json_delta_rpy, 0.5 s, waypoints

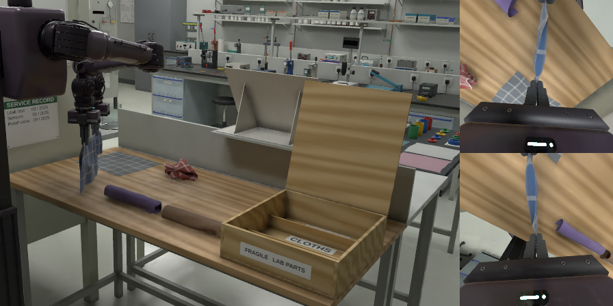R 300 25 1049, 0 0 -100, 59 -81 0, 2. L 419 109 1049, 0 0 -100, -59 81 0, 2. Base. Camera -858 -1447 1544, 79 55 -28, 58 -81 4

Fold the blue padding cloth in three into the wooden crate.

{"right": {"position": {"x": 22.4, "y": -40.3, "z": 33.9}, "rotation": {"roll": 0.0, "pitch": 0.0, "yaw": 14.6}, "grip": 0.00}, "left": {"position": {"x": -6.1, "y": -13.7, "z": 33.5}, "rotation": {"roll": -0.1, "pitch": 0.0, "yaw": 15.0}}, "base": {"forward": 0.1, "left": -0.3, "turn_left": 0.0}}
